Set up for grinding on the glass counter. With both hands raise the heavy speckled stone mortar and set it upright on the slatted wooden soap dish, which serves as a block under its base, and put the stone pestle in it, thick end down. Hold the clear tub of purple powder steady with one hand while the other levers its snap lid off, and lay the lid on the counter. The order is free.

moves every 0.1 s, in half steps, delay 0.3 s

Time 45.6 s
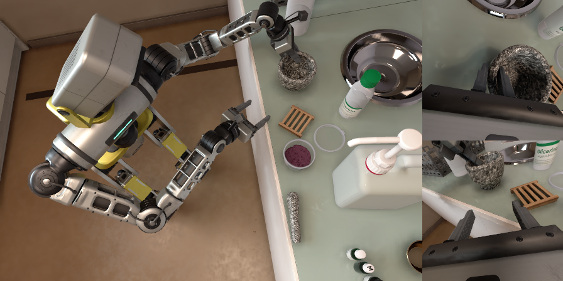C567 R511728367569533565568500427075e425723280 L548727413554582482487487402019e466728437

L467498444493528502500e493496510
L471498452496524502500e493492512
L475498458496520502500e498498503
L482498468493514502500
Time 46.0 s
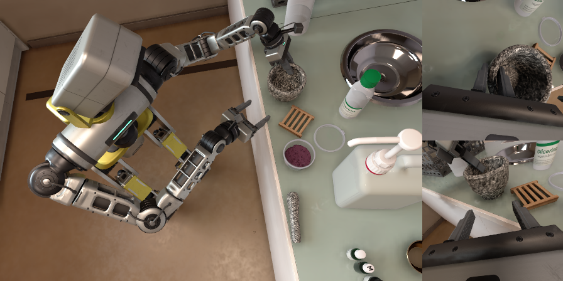C567 R511728367569533565568500427075e425723280 L541727401548582470466486407019e464729436

L486498479495510504500
L493498490
hold
hold
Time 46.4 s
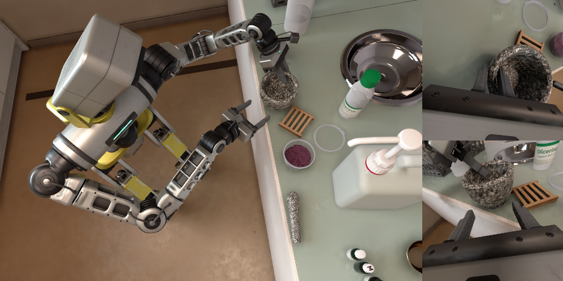C567 R511728367569533565568500427075e425723280 L537727393544582464454487412019e463728438

R503502502 L500498497
R508502506
R513504513
R518506516
R520508520501500498500
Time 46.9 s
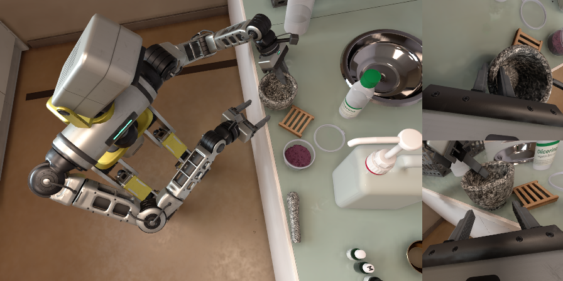C567 R512728367569533565568500427075e425723280 L536727393544582464453487413019e463728438

R520508520
R515506514
R510502507
hold
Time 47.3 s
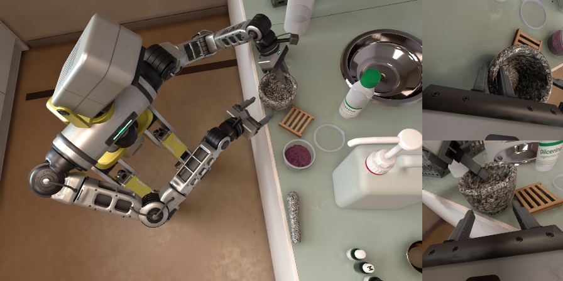C567 R516730371569533565568500427075e427722284 L536727393544582464453487413019e463728438

R502500501
R502500501500502500471
hold
hold
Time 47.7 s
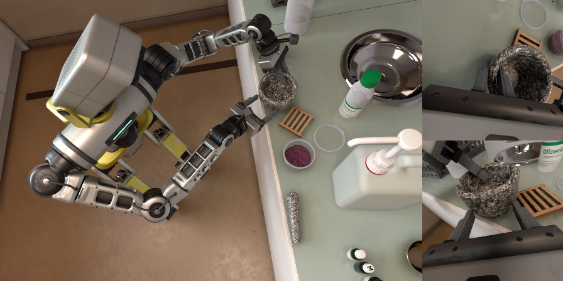C567 R518731373569532565569500427075e428721287 L536727393544582464453487413019e463728438

L493498492493504502500
hold
hold
R507488508 L493490492
